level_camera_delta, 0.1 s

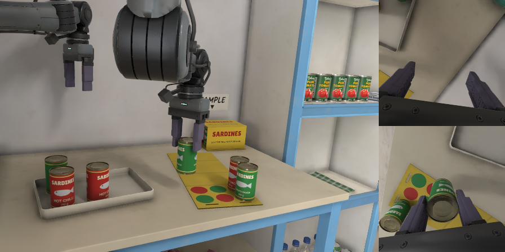R 6 226 789, -1 100 0, -86 0 51, 52. L -335 109 966, 0 100 0, -73 0 68, 94. Base. Camera 361, 1 22 98, 100 -6 0

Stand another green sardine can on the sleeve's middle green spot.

R552502503500500499490 L500500500
